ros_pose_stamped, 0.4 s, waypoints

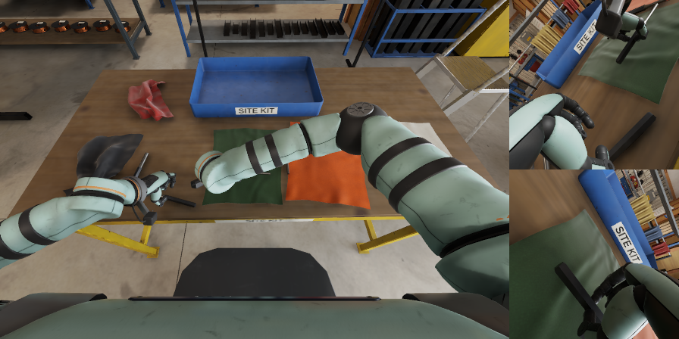R 405 46 25, -1 -23 -97, 100 -8 1, 3, tips 14 27 91, 15 47 92, 6 38 53. L 323 242 54, 0 0 -100, -96 27 0, 16, tips 14 -20 91, 14 -59 91, 5 -36 63. Base. Head 0 55. Camera 98 2 557, 52 0 -86, 0 -100 0
right_pose: {position: {x: 0.4045, y: 0.0458, z: 0.0253}, orientation: {x: 0.732, y: 0.672, z: -0.081, w: 0.083}}
right_gripper: {position: 0.0028}
right_thumb: {thumb_x: 0.0137, thumb_y: 0.0269, thumb_z: 0.0906}
right_index: {index_x: 0.0155, index_y: 0.0472, index_z: 0.0920}
right_middle: {middle_x: 0.0055, middle_y: 0.0376, middle_z: 0.0530}
left_pose: {position: {x: 0.3233, y: 0.2417, z: 0.0537}, orientation: {x: -0.603, y: 0.798, z: 0.000, w: 0.001}}
left_gripper: {position: 0.0155}
left_thumb: {thumb_x: 0.0136, thumb_y: -0.0197, thumb_z: 0.0909}
left_index: {index_x: 0.0141, index_y: -0.0593, index_z: 0.0911}
left_middle: {middle_x: 0.0049, middle_y: -0.0364, middle_z: 0.0625}
base: {forward: 0.0000, left: 0.0000, turn_left: 0.000}
head: {pan: 0.000, tilt: 0.959}

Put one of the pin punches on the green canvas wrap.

right_pose: {position: {x: 0.3997, y: 0.0494, z: 0.0043}, orientation: {x: 0.731, y: 0.672, z: -0.081, w: 0.082}}
right_gripper: {position: 0.0000}
right_thumb: {thumb_x: 0.0151, thumb_y: 0.0380, thumb_z: 0.0856}
right_index: {index_x: 0.0175, index_y: 0.0363, index_z: 0.0856}
left_pose: {position: {x: 0.3211, y: 0.2391, z: 0.0264}, orientation: {x: -0.603, y: 0.798, z: 0.000, w: 0.001}}
left_thumb: {thumb_x: 0.0137, thumb_y: -0.0196, thumb_z: 0.0909}
left_index: {index_x: 0.0140, index_y: -0.0592, index_z: 0.0915}
left_middle: {middle_x: 0.0049, middle_y: -0.0365, middle_z: 0.0625}
base: {forward: 0.0000, left: 0.0002, turn_left: 0.000}
